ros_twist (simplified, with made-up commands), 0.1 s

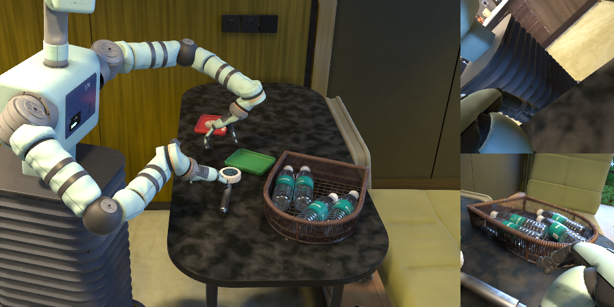R 453 75 132, -9 57 -82, 99 16 0, 81, tips 13 -10 103, 18 87 105, 4 89 105. L 426 327 136, 0 0 -100, 87 50 0, 81, tips 13 10 103, 18 -88 105, 3 -89 106. Base. Camera 837 -1365 1041, -19 86 -48, 97 23 3

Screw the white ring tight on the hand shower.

right_twist: {linear: {x: -0.005, y: 0.001, z: -0.002}, angular: {x: 0.00, y: 0.00, z: 0.00}}
right_gripper: {position: 0.081}
right_thumb: {thumb_x: 0.000, thumb_y: 0.000, thumb_z: 0.000}
right_index: {index_x: 0.000, index_y: 0.000, index_z: 0.000}
right_middle: {middle_x: 0.000, middle_y: 0.000, middle_z: 0.000}
left_twist: {linear: {x: 0.000, y: 0.000, z: 0.000}, angular: {x: 0.00, y: 0.00, z: 0.00}}
left_gripper: {position: 0.081}
left_thumb: {thumb_x: 0.000, thumb_y: 0.000, thumb_z: 0.000}
left_index: {index_x: 0.000, index_y: 0.000, index_z: 0.000}
left_middle: {middle_x: 0.000, middle_y: 0.000, middle_z: 0.000}
cmd_vel: {linear: {x: 0.000, y: 0.000}, angular: {z: 0.00}}
